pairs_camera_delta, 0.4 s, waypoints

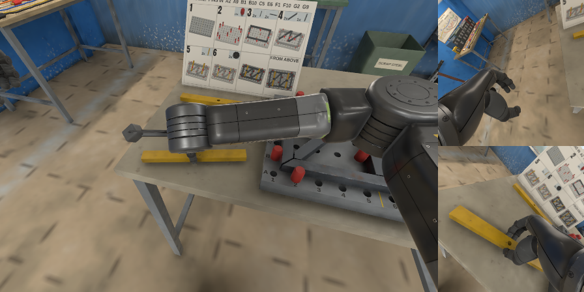R -64 21 539, 0 65 76, -2 -76 65, 22, tips 15 29 124, 24 66 125, 5 66 125, -9 41 57, -21 40 52. L -388 -101 369, 0 67 74, 29 71 -64, 40, tips 15 -19 125, 24 -74 125, 6 -74 126, -10 -40 66, -22 -39 59. Base. Head 0 41. Camera 440, 0 -67 -74

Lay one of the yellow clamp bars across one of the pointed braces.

R: position x=+30 y=-62 z=-65 rotation rx=+0.1 ry=-4.5 rz=-5.3 grip=-15 thumb thumb_x=+4 thumb_y=+34 thumb_z=-15 index index_x=-3 index_y=-18 index_z=-6 middle middle_x=+0 middle_y=-17 middle_z=-7 ring ring_x=-1 ring_y=+1 ring_z=-1 little little_x=+0 little_y=+2 little_z=-2 | L: position x=+0 y=+1 z=-2 rotation rx=+0.1 ry=-0.1 rz=+0.1 grip=-1 thumb thumb_x=+0 thumb_y=+0 thumb_z=+0 index index_x=+0 index_y=+0 index_z=+0 middle middle_x=+0 middle_y=+0 middle_z=+0 ring ring_x=+0 ring_y=+0 ring_z=+0 little little_x=+0 little_y=+0 little_z=+0 | base forward=+0 left=+0 turn_left=+0.0 | head pan=+0.1 tilt=+0.0
